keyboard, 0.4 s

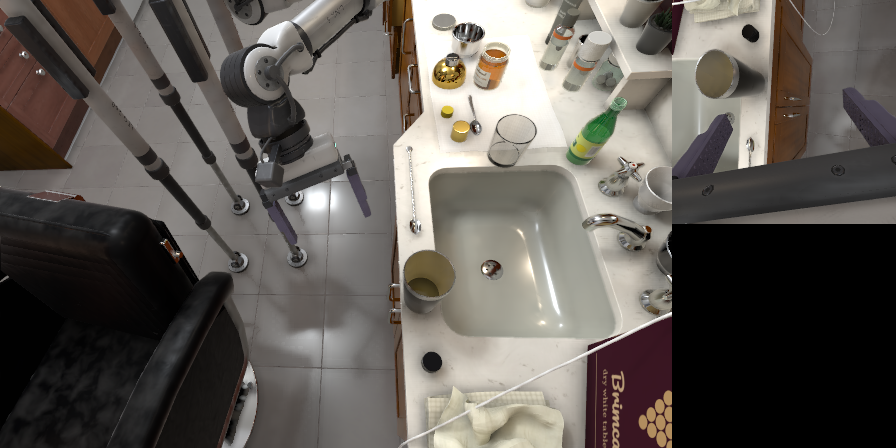R -59 482 263, 30 84 -44, -95 22 -23, 110. Camera 1565, -8 88 47, 100 9 0

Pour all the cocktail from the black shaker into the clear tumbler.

> d88 f25 s22 k15 q19 j2
